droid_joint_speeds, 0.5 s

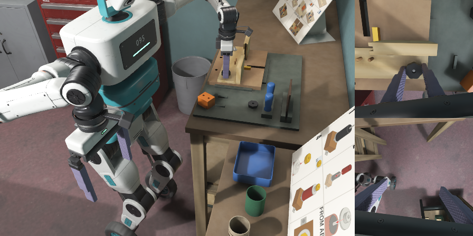R joints -4 105 26 105 -69 106 -158, 346 -448 1101, 0 0 -100, 0 -100 0, 128. L joints 93 82 -96 131 89 -88 -109, 322 333 913, -1 0 -100, 37 -93 0, 38. Torso joints 357. Base. Camera 775 -795 1707, -41 64 -65, 87 48 -7

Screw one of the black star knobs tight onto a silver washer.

[0.00, 0.00, 0.00, 0.00, 0.00, 0.00, 0.00, 0.00, -0.08, 0.01, 0.08, 0.00, -0.01, 0.00, -1.78, 0.77, 0.000, 0.000, 0.000, 0.000]
